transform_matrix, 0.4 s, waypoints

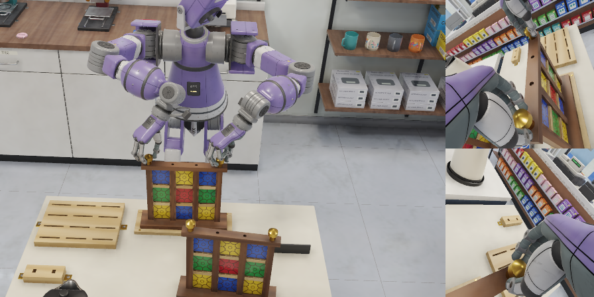R 560 -118 293, 0 0 -100, 63 -78 0, 26, tips 16 26 124, 24 67 125, 7 67 124, -10 43 56. L 558 115 292, 0 1 -100, -44 90 1, 25, tips 15 -28 124, 24 -68 126, 6 -67 125, -10 -43 56. Base. Camera 2001 85 1367, -81 2 -58, -1 100 5
right matrix: 0.776 0.631 0.003 0.560 0.631 -0.776 0.001 -0.118 0.003 0.001 -1.000 0.293; gripper: 0.026; thumb: 0.016 0.026 0.124; index: 0.024 0.067 0.125; middle: 0.007 0.067 0.124; ring: -0.010 0.043 0.056
left matrix: -0.899 -0.438 -0.003 0.558 -0.438 0.899 0.009 0.115 -0.001 0.009 -1.000 0.292; gripper: 0.025; thumb: 0.015 -0.028 0.124; index: 0.024 -0.068 0.126; middle: 0.006 -0.067 0.125; ring: -0.010 -0.043 0.056
base: 0.000 0.000 0.000

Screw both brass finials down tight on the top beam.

right matrix: 0.178 0.984 0.000 0.559 0.984 -0.178 -0.001 -0.119 -0.001 0.000 -1.000 0.293; gripper: 0.027; thumb: 0.015 0.025 0.124; index: 0.024 0.068 0.125; middle: 0.007 0.068 0.124; ring: -0.010 0.042 0.057
left matrix: -0.371 -0.929 -0.001 0.557 -0.929 0.371 0.002 0.114 -0.001 0.002 -1.000 0.293; gripper: 0.030; thumb: 0.015 -0.025 0.124; index: 0.024 -0.070 0.125; middle: 0.006 -0.069 0.125; ring: -0.010 -0.042 0.059
